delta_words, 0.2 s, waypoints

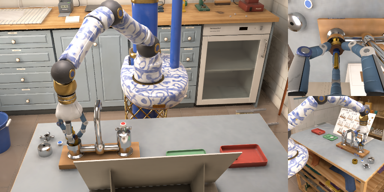R -259 669 856, 0 100 -1, 90 0 -44, 26, tips 0 -20 147, 19 11 147, -18 11 147. Base. Camera 1616, 0 51 86, 100 1 0

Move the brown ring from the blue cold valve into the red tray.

R right 0 close 16t500508496i491495495m510494495 B500500500
